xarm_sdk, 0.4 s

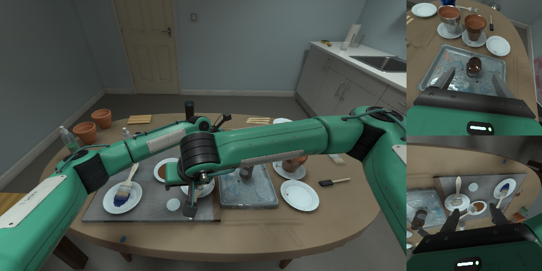R 464 77 1012, 32 27 -91, -27 95 19, 72. L 705 -110 930, 12 -73 -68, -99 -16 -1, 90. Camera 143 3 1446, 79 3 -62, 4 -100 0
right.set_servo_cartesian([463.9, 76.5, 1011.7, 168.3, 22.1, -168.7])
right.set_gripper_position(556)
left.set_servo_cartesian([705.3, -110.5, 930.3, -179.2, -47.4, -81.5])
left.set_gripper_position(694)

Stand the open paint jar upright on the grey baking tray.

finish()
